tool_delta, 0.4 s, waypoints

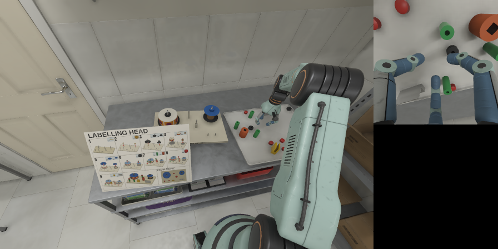R 442 632 563, 0 100 0, -77 0 64, 43, tips 0 -30 146, 25 15 147, -26 15 146. Base. Head -12 50. Camera 1564, 0 76 65, 100 0 0

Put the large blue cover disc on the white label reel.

R446371517501500523501t500500500i500500500m500500500 B500500500
